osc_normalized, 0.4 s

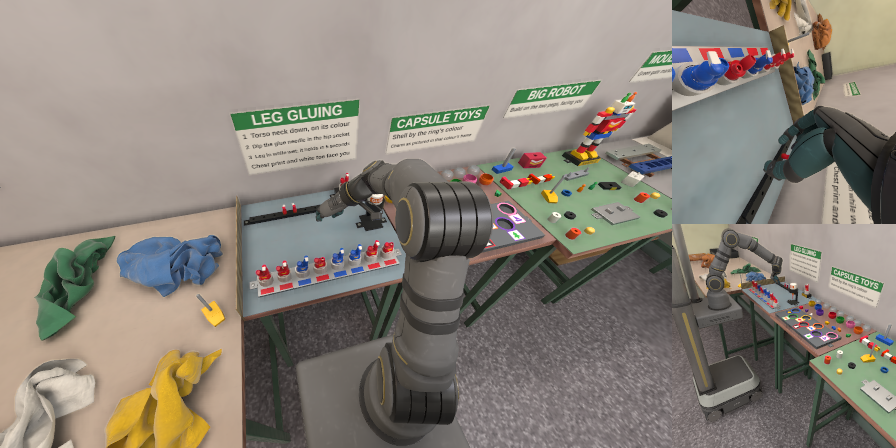R 514 30 906, 46 3 -89, -8 100 -1, 17, tips 13 19 104, 13 60 105, 6 36 62. Base. Head -15 48. Camera 16 138 1443, 65 -17 -74, -26 -97 0

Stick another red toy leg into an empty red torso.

[0.497, 0.281, -0.001, 0.005, -0.008, 0.111, 0.56, 0.000, 0.000, 0.000, 0.000, 0.000, 0.000, 0.000, 0.000, 0.000, 0.000, 0.000, 0.000, 0.000, 0.000]
